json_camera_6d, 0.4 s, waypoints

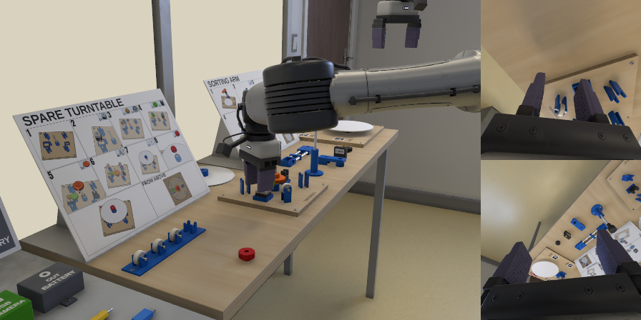R 404 -305 1159, 0 96 29, -93 11 -34, 94. L 43 51 1004, 1 96 29, -48 -25 84, 44. Base. Camera 1217, -1 -96 -29
{"right": {"position": [0.404, -0.305, 1.159], "rotation": [0.357, 0.265, -0.896, -0.934, 0.106, -0.341], "gripper": 0.094}, "left": {"position": [0.043, 0.051, 1.004], "rotation": [-0.878, 0.143, -0.458, -0.479, -0.251, 0.841], "gripper": 0.044}, "base": [0.000, 0.000, 0.000]}

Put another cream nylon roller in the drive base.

{"right": {"position": [0.404, -0.305, 1.159], "rotation": [0.357, 0.266, -0.896, -0.934, 0.106, -0.341], "gripper": 0.094}, "left": {"position": [-0.083, 0.080, 0.907], "rotation": [-0.616, 0.235, -0.752, -0.788, -0.172, 0.592], "gripper": 0.044}, "base": [0.000, 0.000, 0.000]}
